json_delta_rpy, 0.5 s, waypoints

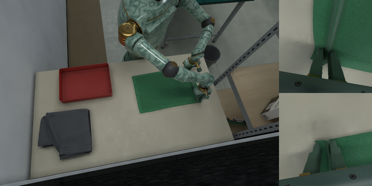R 644 -96 18, 27 -21 -94, -61 -79 0, 19. L 439 57 16, 1 1 -100, -62 -78 -1, 11. Base. Camera 542 -726 1136, -21 32 -93, 75 66 6

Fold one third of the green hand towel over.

{"right": {"position": {"x": -1.1, "y": -2.4, "z": -1.5}, "rotation": {"roll": 0.6, "pitch": 0.6, "yaw": -0.4}, "grip": 0.10}, "left": {"position": {"x": -1.1, "y": -0.8, "z": -1.8}, "rotation": {"roll": -0.3, "pitch": -0.1, "yaw": -0.5}, "grip": 0.06}, "base": {"forward": 0.1, "left": 0.0, "turn_left": 0.0}}
